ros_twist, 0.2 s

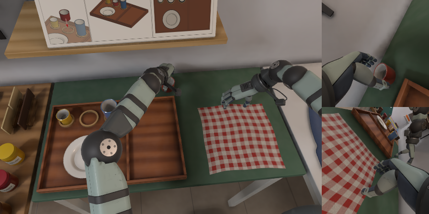R 570 -181 44, 0 1 -100, 6 100 1, 64, tips 12 1 104, 18 77 105, 3 77 105, -10 78 102. L 704 55 54, 18 -9 -98, -89 41 -20, 68, tips 13 1 105, 18 -79 106, 3 -79 105, -10 -80 103. Base. Camera 140 137 755, 53 -5 -84, -9 -100 0

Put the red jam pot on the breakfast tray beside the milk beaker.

right_twist: {linear: {x: 0.000, y: 0.000, z: 0.000}, angular: {x: 0.00, y: 0.00, z: 0.00}}
right_gripper: {position: 0.064}
right_thumb: {thumb_x: 0.000, thumb_y: 0.000, thumb_z: 0.000}
right_index: {index_x: 0.000, index_y: 0.000, index_z: 0.000}
right_middle: {middle_x: 0.000, middle_y: 0.000, middle_z: 0.000}
right_ring: {ring_x: 0.000, ring_y: 0.000, ring_z: 0.000}
left_twist: {linear: {x: -0.002, y: 0.004, z: -0.064}, angular: {x: 0.00, y: 0.00, z: 0.00}}
left_gripper: {position: 0.062}
left_thumb: {thumb_x: 0.000, thumb_y: -0.005, thumb_z: 0.000}
left_index: {index_x: 0.000, index_y: 0.006, index_z: 0.000}
left_middle: {middle_x: 0.000, middle_y: 0.013, middle_z: 0.000}
left_ring: {ring_x: 0.000, ring_y: 0.007, ring_z: 0.000}
cmd_vel: {linear: {x: 0.000, y: 0.000}, angular: {z: 0.00}}
